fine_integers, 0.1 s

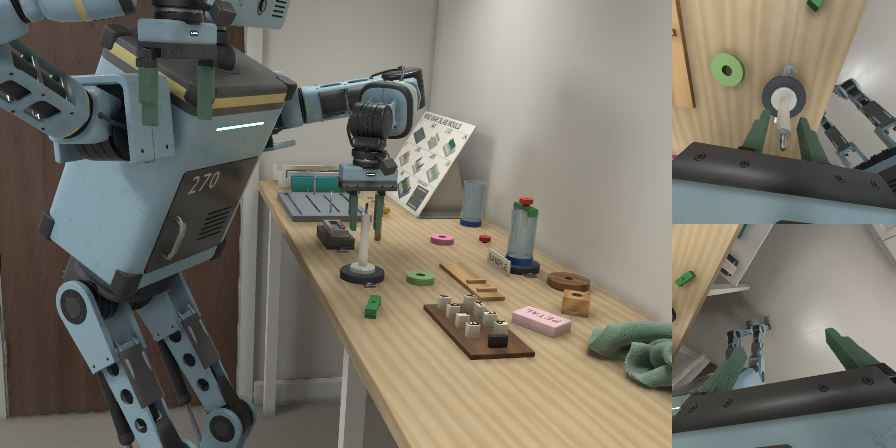R 307 -396 360, 0 0 -100, 0 -100 0, 110. L 388 111 113, 1 1 -100, -82 -58 -1, 38. Base. Camera 906 -1196 461, -39 89 -24, 91 42 5
30748,-39627,35971,31403,5,50,11000,38778,11143,11335,-27822,14416,-41,3816,0,0,0

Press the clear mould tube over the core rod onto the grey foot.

30752,-39625,35959,31404,7,48,11000,38785,11151,13025,-29663,10228,-12,3873,-6,2,0
